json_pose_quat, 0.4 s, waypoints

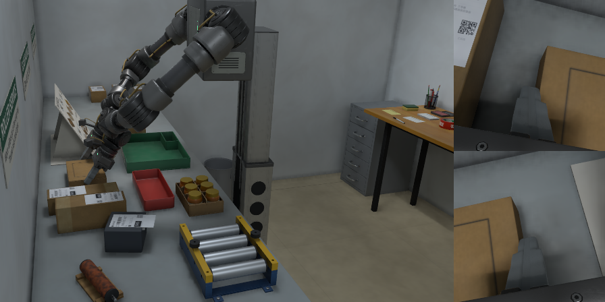R 564 -170 852, 57 4 -82, 13 -99 4, 0. L 535 52 852, 56 11 -82, 13 -99 -4, 0. Base. Camera 423 1663 1570, -24 -91 -35, -97 24 4
{"right": {"position": [0.564, -0.170, 0.852], "rotation": [0.000, 0.951, 0.067, 0.302], "gripper": 0.000}, "left": {"position": [0.535, 0.052, 0.852], "rotation": [0.040, -0.952, -0.058, -0.299], "gripper": 0.000}, "base": [0.000, 0.000, 0.000]}

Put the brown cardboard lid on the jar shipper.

{"right": {"position": [0.565, -0.168, 0.908], "rotation": [-0.002, 0.951, 0.068, 0.302]}, "left": {"position": [0.535, 0.049, 0.908], "rotation": [0.037, -0.952, -0.058, -0.298]}}
